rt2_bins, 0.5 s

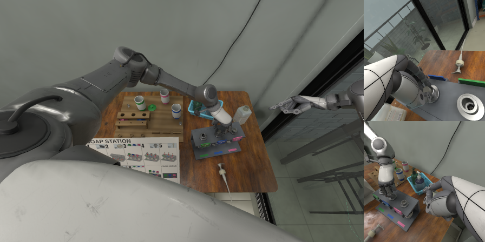R 618 -262 300, -47 33 -82, 68 73 -10, 0, tips 27 85 103, 30 114 134, 5 43 70, -11 40 63. L 529 -23 163, -2 -6 -100, 21 98 -6, 9, tips 16 -38 134, 26 -64 135, 6 -62 135, -11 -46 60. Base. Head 22 58. Camera 121 24 847, 49 20 -85, 37 -93 0

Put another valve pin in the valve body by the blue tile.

0 128 128 128 128 128 128 255 128 128 128 128 128 128 128 128 128 128 128 128 128 128 128 128 128 128 209 127 134 128 129 122 128 128 122 128 128 128 129 128 128 128 128 128
